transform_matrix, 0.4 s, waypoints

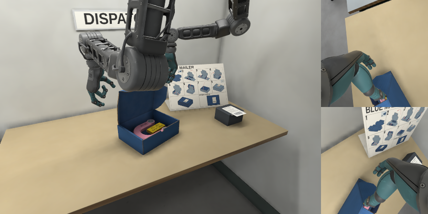R 341 -203 266, 13 61 -78, -19 -76 -62, 78, tips 15 1 125, 24 93 126, 6 93 126, -10 40 66. L 396 148 268, -7 -63 -78, -5 -78 63, 77, tips 15 0 124, 24 -93 125, 6 -93 125, -10 -40 66. Base. Camera -234 652 577, 51 -74 -43, -82 -57 0
right matrix: 0.974 -0.190 0.126 0.341 -0.227 -0.757 0.612 -0.203 -0.021 -0.625 -0.781 0.266; gripper: 0.078; thumb: 0.015 0.001 0.125; index: 0.024 0.093 0.126; middle: 0.006 0.093 0.126; ring: -0.010 0.040 0.066
left matrix: 0.996 -0.046 -0.070 0.396 -0.080 -0.776 -0.626 0.148 -0.026 0.630 -0.776 0.268; gripper: 0.077; thumb: 0.015 0.000 0.124; index: 0.024 -0.093 0.125; middle: 0.006 -0.093 0.125; ring: -0.010 -0.040 0.066
base: 0.000 0.000 0.000

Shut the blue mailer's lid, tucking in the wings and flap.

right matrix: 0.945 -0.317 0.083 0.351 -0.283 -0.662 0.694 -0.206 -0.164 -0.679 -0.716 0.266; ring: -0.010 0.040 0.065
left matrix: 0.986 0.100 -0.130 0.407 -0.015 -0.733 -0.680 0.149 -0.163 0.672 -0.722 0.268; thumb: 0.015 -0.001 0.124; middle: 0.007 -0.094 0.125; ring: -0.010 -0.041 0.065
